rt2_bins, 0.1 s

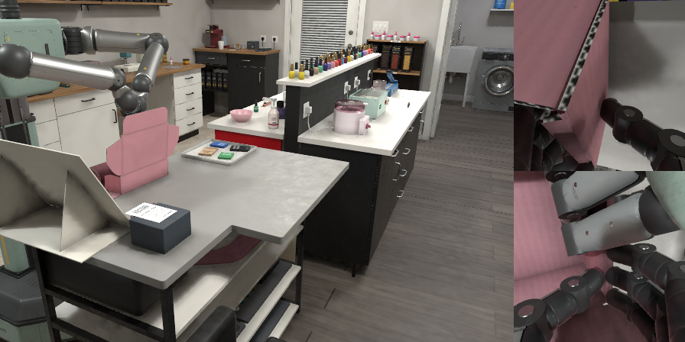R 605 83 81, 13 40 -91, 4 91 41, 1, tips 0 -6 143, 23 15 145, 0 13 147, -23 11 147. L 567 106 36, 48 -26 -84, 21 96 -18, 3, tips 0 8 142, 23 -13 145, 0 -13 147, -23 -13 146. Base. Camera 1583 -1079 588, -41 84 -36, 90 44 1

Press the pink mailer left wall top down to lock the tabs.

0 128 128 128 128 128 128 254 128 128 128 128 128 128 128 128 128 128 128 128 128 128 127 128 128 128 255 128 130 129 128 127 128 128 126 128 128 127 128 128 128 128
